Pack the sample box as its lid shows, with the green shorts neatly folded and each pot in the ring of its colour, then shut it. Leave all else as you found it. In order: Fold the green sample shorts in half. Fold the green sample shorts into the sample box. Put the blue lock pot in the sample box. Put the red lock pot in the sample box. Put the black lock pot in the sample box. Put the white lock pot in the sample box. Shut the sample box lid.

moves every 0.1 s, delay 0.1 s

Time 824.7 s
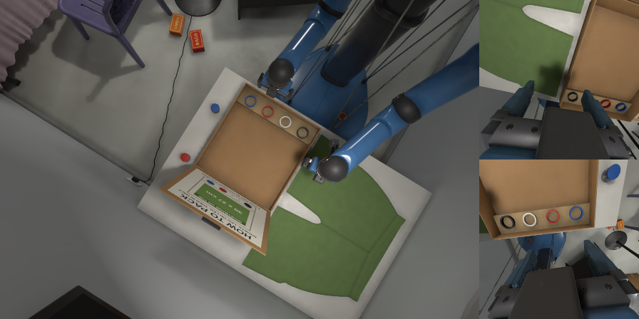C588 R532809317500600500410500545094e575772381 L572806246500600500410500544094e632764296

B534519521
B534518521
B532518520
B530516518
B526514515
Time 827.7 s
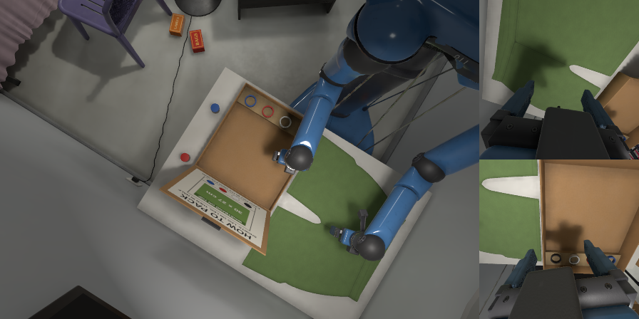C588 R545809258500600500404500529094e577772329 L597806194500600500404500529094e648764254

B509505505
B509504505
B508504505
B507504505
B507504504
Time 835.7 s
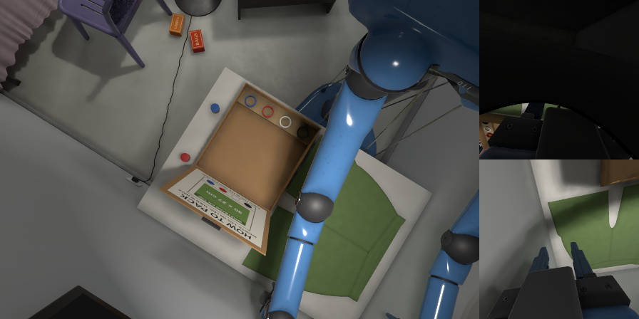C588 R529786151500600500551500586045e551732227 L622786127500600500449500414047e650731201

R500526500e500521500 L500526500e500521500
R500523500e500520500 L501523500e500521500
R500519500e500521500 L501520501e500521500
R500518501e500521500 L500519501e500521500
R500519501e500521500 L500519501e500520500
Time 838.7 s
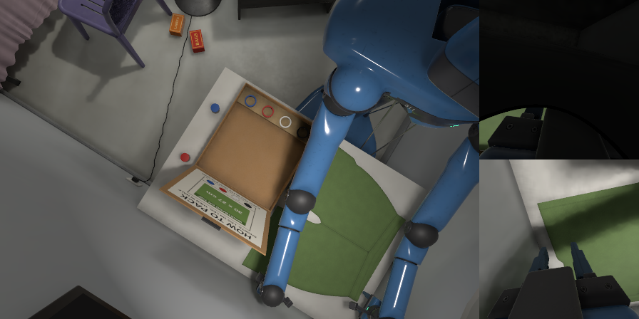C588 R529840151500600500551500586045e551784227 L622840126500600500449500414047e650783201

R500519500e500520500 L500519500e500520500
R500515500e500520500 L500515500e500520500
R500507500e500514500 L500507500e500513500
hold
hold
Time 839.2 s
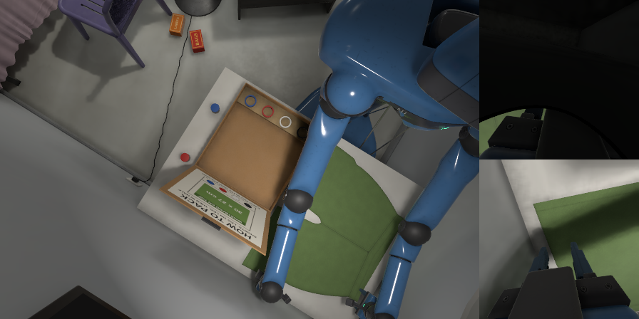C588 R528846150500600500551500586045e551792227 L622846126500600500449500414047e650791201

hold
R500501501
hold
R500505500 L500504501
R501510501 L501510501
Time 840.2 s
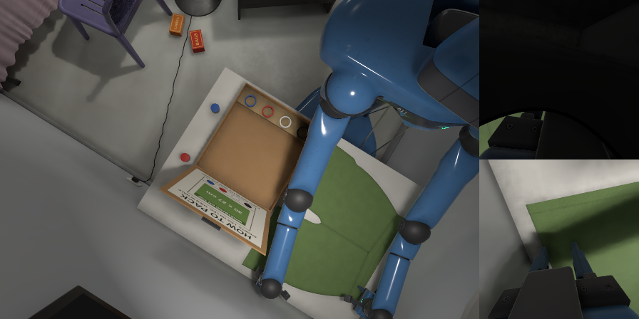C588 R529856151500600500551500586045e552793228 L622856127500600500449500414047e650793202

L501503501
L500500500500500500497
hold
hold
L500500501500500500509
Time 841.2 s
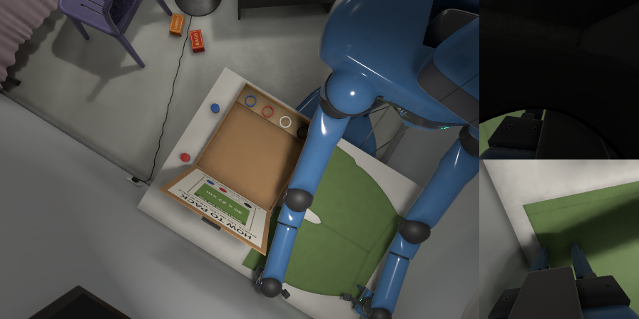C588 R529857151500600500551500586045e552794228 L622857128500600500449500414046e651793202

R500503500 L500504500
R500504500 L500504500
L500505500
R500504500500500500490 L500505500500500500490
R500504501500500500490 L501504501
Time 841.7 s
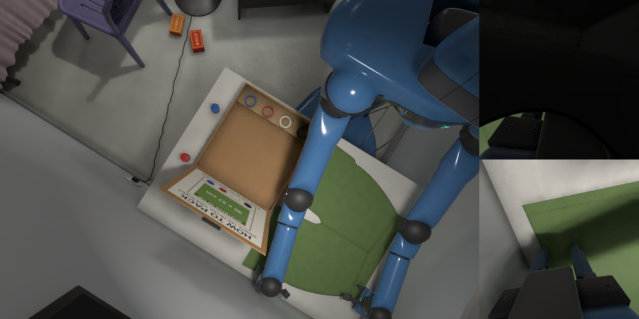C588 R529857151500600500551500586045e552793228 L622857127500600500449500414046e650792202

R501504503501500500490 L502504503500500500490
R502505504 L503505504
R503505505 L503505505
R503504505500500500490 L502505504500500500490
R502504505500500500490 L503505504500500500490
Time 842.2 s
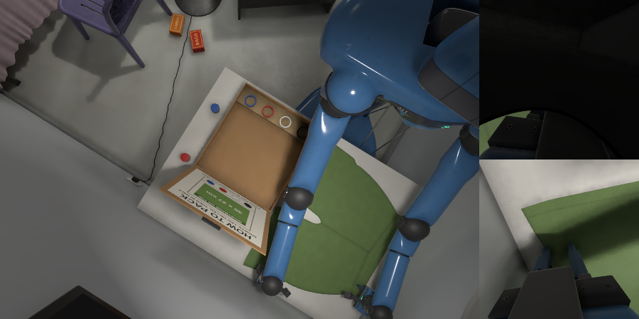C588 R530857153500600500551500586035e552796229 L623857129500600500449499414035e651796204

R502505504500500500490 L503505504500500499490
R503505505 L503505505
R503504505501500500490 L503505505
R502504505501500500490 L503504504501500500490
R501505503500500500491 L502505503501499500490
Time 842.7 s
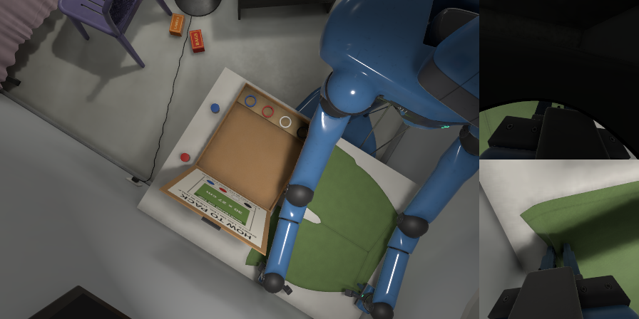C588 R531857155500600500551500586015e553800232 L625857131500600500448500414016e652800206

R500505501500500500492 L502505501500499500492
R500505501501500499495 L501505501500500500492
L501505500
hold
hold
hold
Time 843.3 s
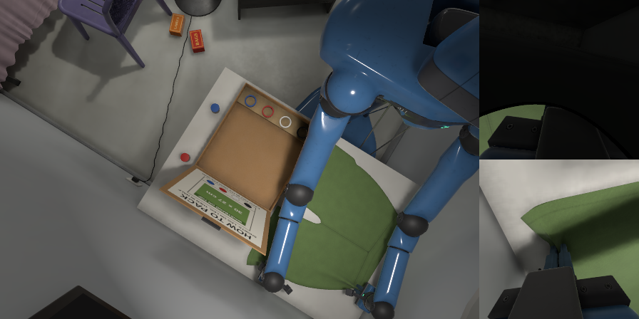C588 R531857155500600500551500586007e553800232 L625857132500600500449499414007e653800206

R500503501500499501500 L501504500
R500501501 L501503500
R500496501499500502500 L501500501499500500500
R501491502497500502500 L501497501497500501500
R501485502495500503500 L501493501496500503500
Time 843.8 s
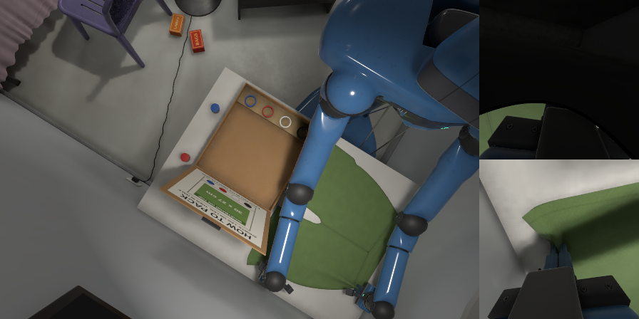C588 R532855156498600497551503586006e555803234 L625856132499600498449498414007e653803208

R502480504494500504500 L502490502495500503500
R503475505493500504500 L503487503494500503500
R504473505493500504490 L503486504493500504500
R504473506492500505500 L502485504493500505500
R505473507492500506500 L502486505493500504500
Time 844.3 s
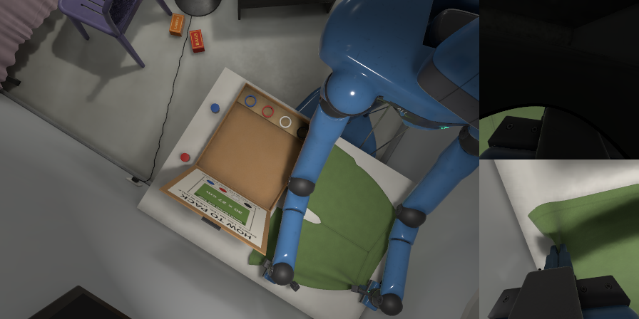C588 R533842158490598484550519585005e558811240 L626850133492599486450484415007e657811214

R506472509492500506500 L503485505493500504500
R506472509492500505500 L503485505493500504500
R507473510492500505500 L503486505492500505500
R508474511492500505500 L503487505492500505500
R508474512491500505500 L504487506493500504500
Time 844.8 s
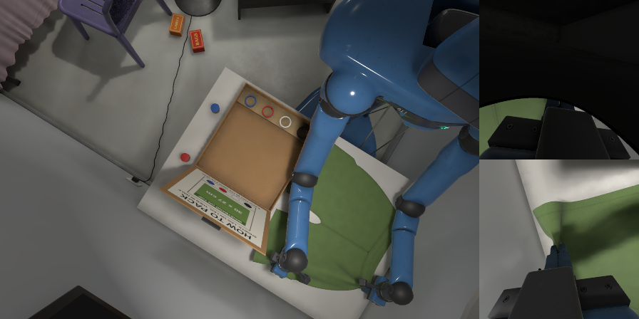C588 R537827163481593468547537580005e562818246 L627842136484595472452468419007e660819222

R508475513491500505500 L504486507493500504500
R509477514492500506500 L504487507493500504500
R510479515493500505500 L504488507493500504500
R509481514493500504500 L504490507494500504500
R508484512494500504500 L504492507495500504500
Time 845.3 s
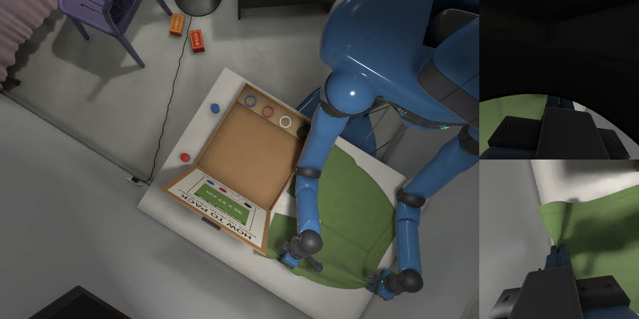C588 R542814171473585454543553573005e566823252 L629835140477589460455454424007e664824229

R506488510495500504500 L503493505496500503500
R505491508496500503500 L502495503497500502500
R504494505 L501497502498500501500
R502497503499500501500 L501498502
hold
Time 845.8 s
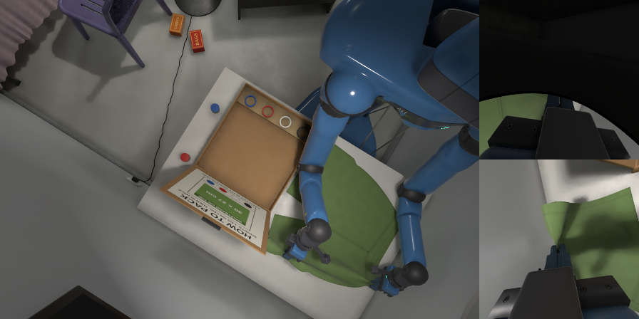C588 R544810175470581449541559570005e568824255 L630833142474586456456448426007e665826232

hold
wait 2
R500500501e500499503 L500500500e501498502
Re501497506 Le502496504
Re501494509 Le502493506
R500500500e502492511 Le503490507
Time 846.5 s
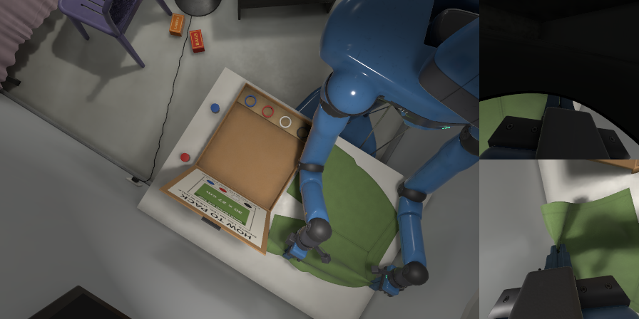C588 R544810175469581449541559570005e568824256 L630833142474586456456449426007e665825232

R500500500499500500500e502490512 Le503488508
Re502489513 Le503487509
Re502488514 Le503486509
Re502487513 Le503485509
Re502487513 Le503485508
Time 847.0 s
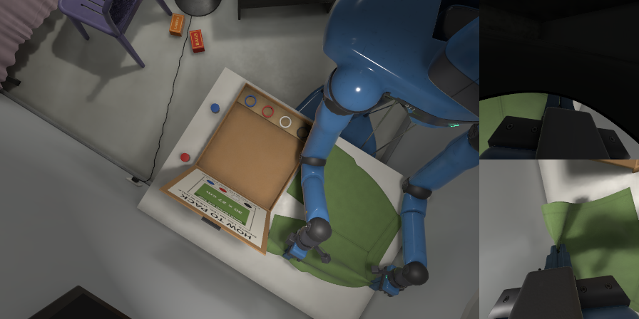C588 R544810175470580449541559569005e569817264 L630833142474586456456449426007e667816237

Re502487511 Le503485507
Re502488510 Le502487506
Re501490507 Le502490505
Re501493505 L500499500499500500500e501493504
R500498500 Le501495502
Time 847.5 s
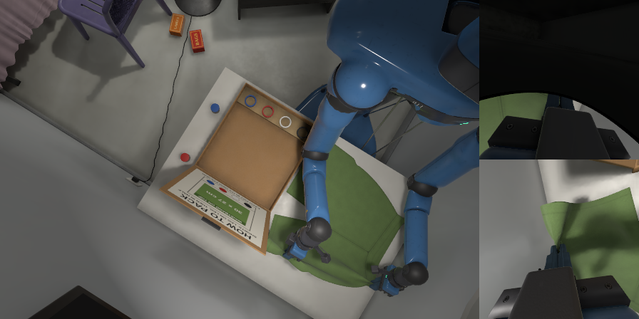C588 R544810175470580449541559569005e570811268 L630833142474586455456448427007e667810240

hold
hold
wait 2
R500499501 B499500500
B491502500
B478506500
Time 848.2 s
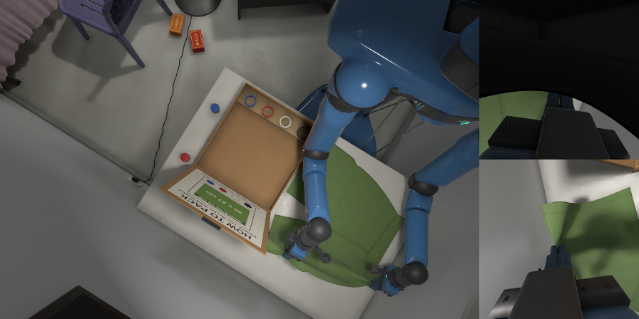C588 R544810175470580449541560569005e570810269 L630833142474586455456448427007e668809240

B464510500
B453513500
B446515500
R502497503 B443516500
B445516500
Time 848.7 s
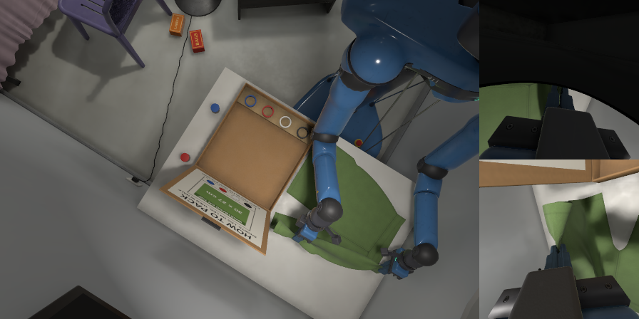C588 R557810197470580449541560569005e584810293 L643832163474585455456448427007e681809264

B451514500
B460511499
B471508499
B485505500
hold
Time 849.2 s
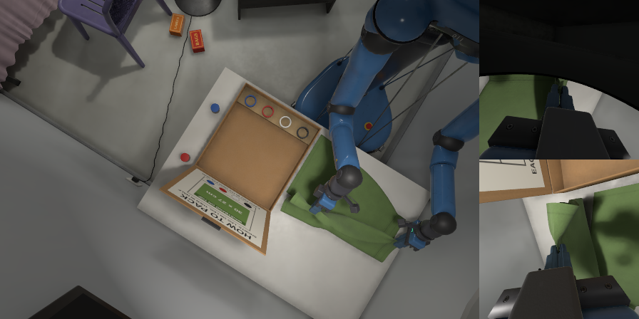C588 R569809218469580448541560569005e594811311 L655832184474585455456448427007e692809282

L499502496501500500500
L499502497
hold
hold
hold
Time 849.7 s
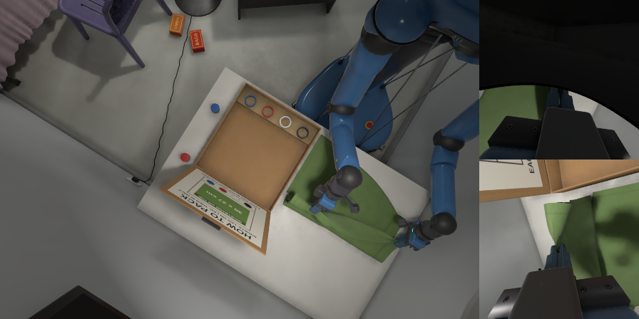C588 R568810216470580449541559569005e594810310 L654833183474586456456448426007e692809281

hold
hold
hold
hold
hold
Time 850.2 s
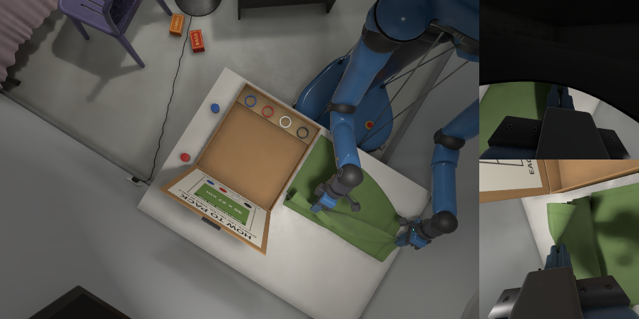C588 R568810216470580449541560569005e594810310 L655833183474586456456448427007e692809282

hold
hold
hold
hold
hold
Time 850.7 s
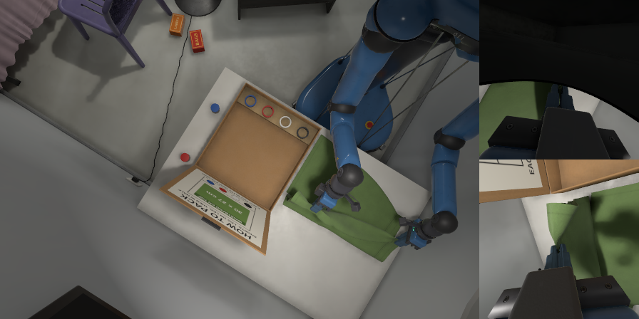C588 R569810217470580449541560569005e594810310 L655833183474586455456448427007e692809282

hold
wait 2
R501499501
R501499502
R502498504 L501500501
R504497506 L501500502499500501500
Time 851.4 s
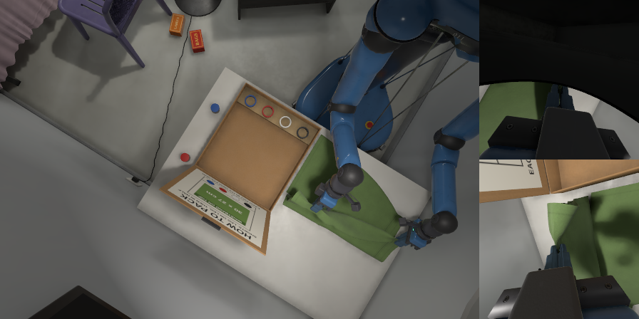C588 R569810217470580449541560569005e594811311 L655833183474586456456448427007e692809282

R505497508499500501500 L502500502
R506497510 L502500503499500501500
R508496512499500501500 L502500503498500501500
R509496513 L502500503498500501500
R510497515498500500500 L503500503498500501500
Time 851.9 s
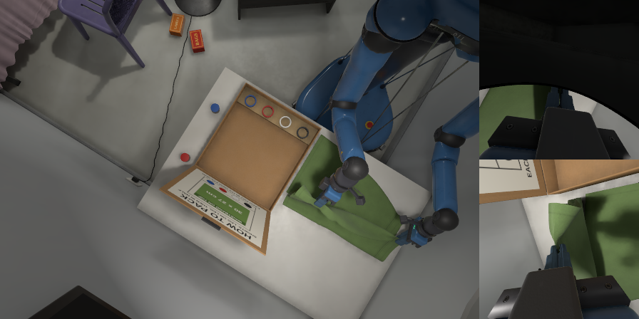C588 R572808222469579448540561569005e596812314 L656833185472584453457446428007e693810284

R511497517498500501500 L503501503498500501500
R512498519 L503502504497500501500
R512498520499501501500 L503502505497500502500
R513498520498501501500 L504504505497500502500
R513499521498500501500 L504504504497500502500
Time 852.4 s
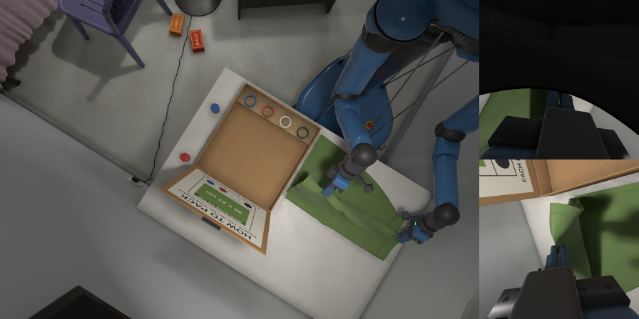C588 R578807232467577446540563566005e598815323 L657834187470581450459441430007e695812289

R512502521498500501500 L503504504497500502500
R512506520497500502500 L503503504497500502500
R512510520497500502500 L503505505497500502500
R512513521497500502500 L503505504497500502500
R512516520 L503506504497500502500
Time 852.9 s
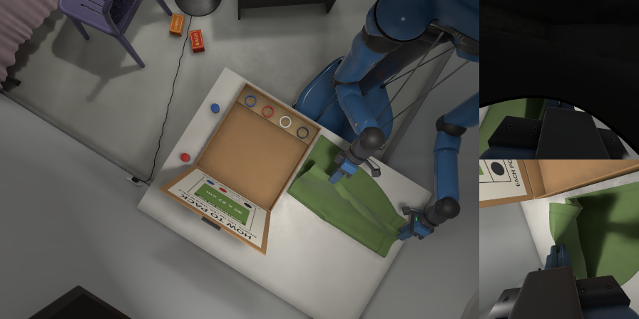C588 R586811245465573442537568563005e599817342 L659837189467576445461436434007e697815296

R511519519498500501500 L503506504497500502500
R510520518497500502500 L503508504497500502500
R510519516497500502500 L503508503496499502500
R509519515497500501500 L503508504497499502500
R508520514498500501500 L503508504497500501500
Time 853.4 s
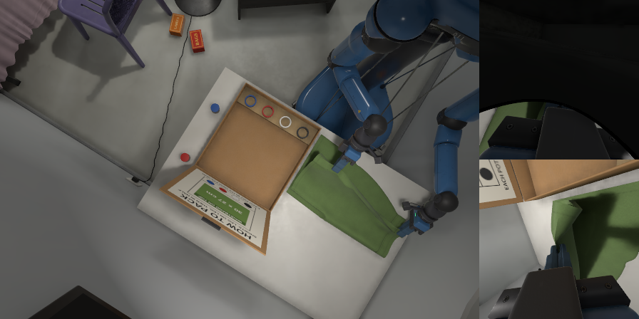C588 R591822254463569438536572560005e594816360 L660841191464572440464430438007e699816302

R507521513498500502500 L502508503497500501500
R507522513498500502500 L502508503497500502500
R507523512497500501500 L502508503497500502500
R506524511497500501500 L502509504497500502500
R505523510498500501500 L502508503497500502500
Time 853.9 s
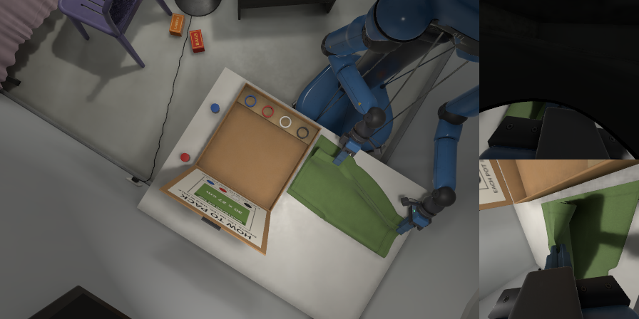C588 R595834261461565435534576556005e587813371 L662846193462567436466426442007e701817308

R505522509498500501500 L502508502497500501500
R504521507498500501500 L501507501497500501500
R503519505499500502500 L501506501498500502500
R502517504499500501500 L501506501498500502500
R502515504499500501500 L501505501
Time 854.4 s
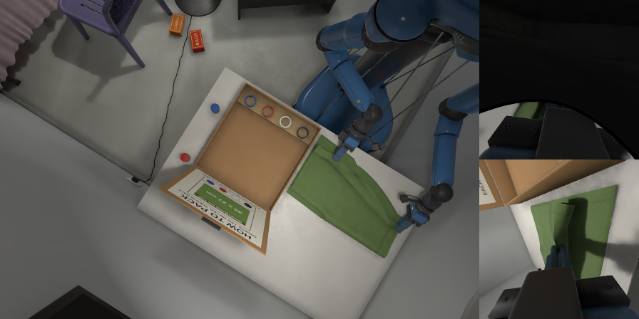C588 R597845264460563433532578554005e583811374 L662850194460563433468422446007e702817311

R502513504499500501500 L501504501498500501500
R501511503499500501500 L500503500
R500509502 L500502500
R500507501499500500500 L500502500499499500500
R500505500
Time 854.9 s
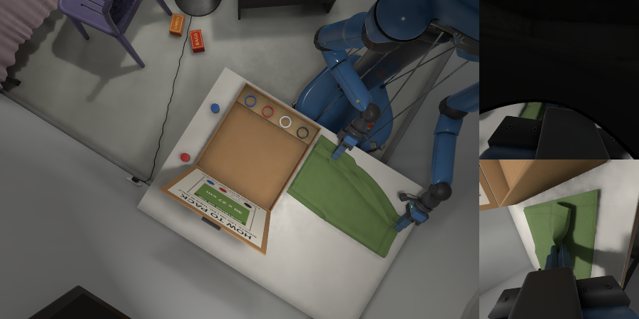C588 R598851266459561432531579553005e581811374 L662851194459561432469421447007e702817312

R500502500
hold
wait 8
R499499500 L500500499
R499498499 L500499498
R498495497 L499497497
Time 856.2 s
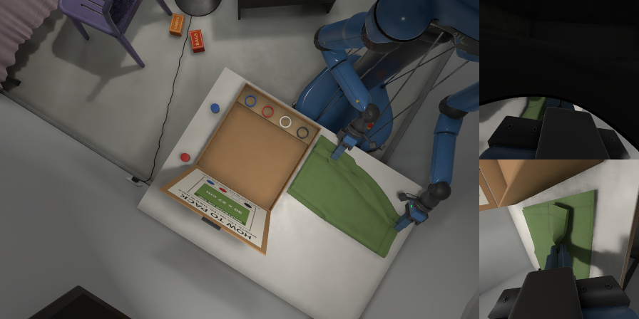C588 R597851266459561432531579552005e581811374 L662852194460561432469421448007e702817313

R496493494 L498496497
R495490492501500500500 L497494496501500500500
R495488491 L497493495
R493485489501500499500 L497492493501500499500
R492483487 L496491492501500499500
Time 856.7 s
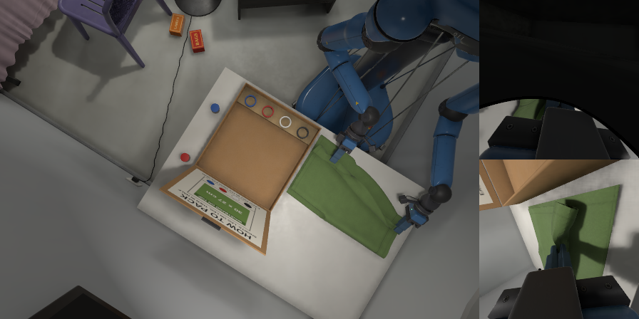C588 R595846261460562433532578553005e586812373 L661849192460562433468422447007e701817309

R491480485501500499500 L495489491501500499500
R490478484 L494488491502500499500
R489476482501500500500 L493487490502500499500
R489477482502500499500 L493487490502500499500
R488477482502500499500 L493488489502500499500
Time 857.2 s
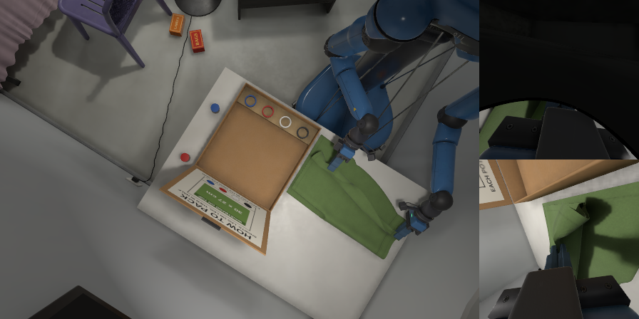C588 R589834252461565435533576556005e593815365 L657842186461565435467424444007e699816302

R488477481502500499500 L494488489502500499495
R488476481 L493488489502500499500
R488476481501500499500 L493488489502500499500
R488476481502500499500 L493488489502500498500
R488476481502500499500 L493488489502500498500
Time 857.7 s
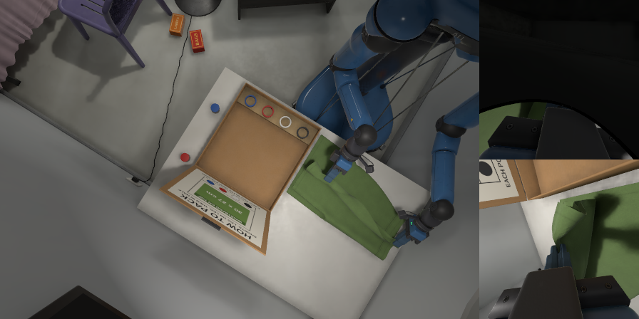C588 R583821241463568437535573558005e598817349 L654836180463568437465427441005e696813292

R488477481 L493488489502500499500
R488478481502500499500 L493489489502500499500
R487479480 L492489489503500499500
R486479480502500499500 L492489489503500498500
R487482480502500499500 L492490488503500498500
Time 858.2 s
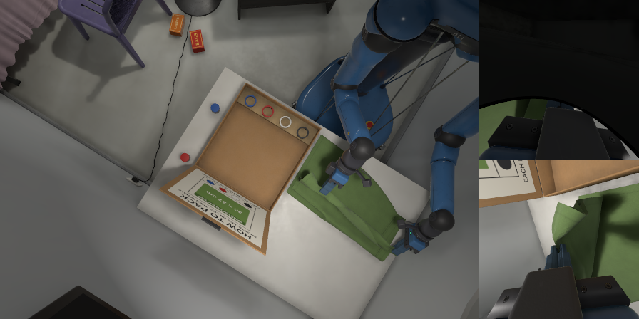C588 R576809230464571439536571561005e598816329 L650830174464572441463431438005e692810282

R487484480502501499500 L492492488503500498500
R488486481502500499500 L493493490503500498500
R489487482502500499500 L494493491502500498500
R490490485 L495494493502500499500
R492492488501500499500 L496495493502500499500
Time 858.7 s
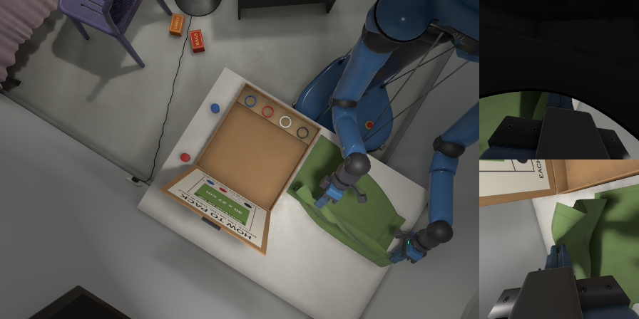C588 R570802220465574442538568564005e596812313 L646826168467576444461435435005e689805274

R493493491 L496497495
R495494492 L497497496501500499500
R497497495501500500500 L498498498
R498498497 L499498498
hold
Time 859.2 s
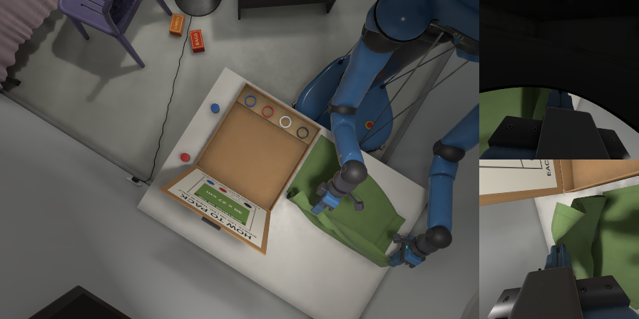C588 R567800216466575443538566565005e594809308 L644825166468577446460437433005e687803270

hold
hold
R500499500
hold
L501500501
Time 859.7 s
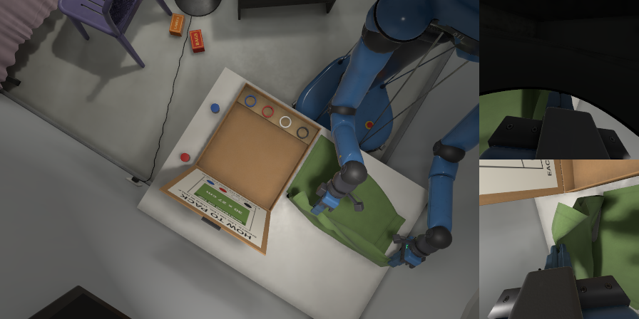C588 R567800216466575443538566565005e594809308 L645825166468577446461437434005e687803270

hold
hold
hold
hold
hold
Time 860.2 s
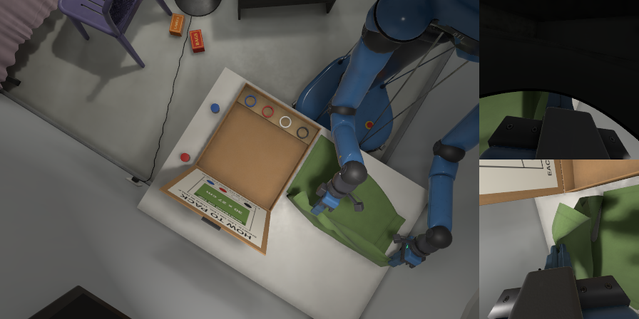C588 R567800216466575443538566565005e594809308 L645825166468577446461437434005e687803271

hold
hold
hold
hold
hold
